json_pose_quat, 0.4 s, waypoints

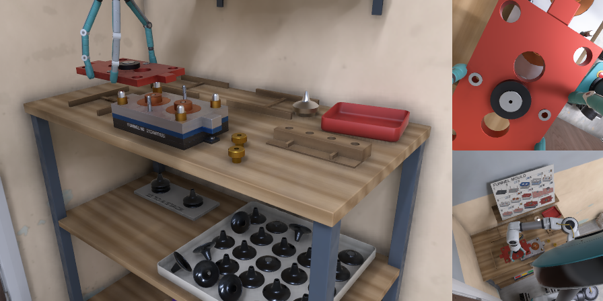R 461 133 111, -4 -1 -100, -99 -13 4, 125, tips 0 -90 198, 34 44 203, -41 45 205. Base. Camera 12 -693 311, 62 68 -39, 74 -68 -2
{"arm": {"position": [0.461, 0.133, 0.111], "rotation": [0.015, 0.751, -0.660, -0.010], "gripper": 0.125, "thumb": [0.000, -0.090, 0.198], "index": [0.034, 0.044, 0.203], "middle": [-0.041, 0.045, 0.205]}, "base": [0.000, 0.000, 0.000]}

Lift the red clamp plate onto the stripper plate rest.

{"arm": {"position": [0.449, 0.271, 0.107], "rotation": [0.012, 0.751, -0.660, -0.012], "gripper": 0.110, "thumb": [0.000, -0.038, 0.202], "index": [0.015, 0.009, 0.200], "middle": [-0.024, 0.014, 0.204]}}
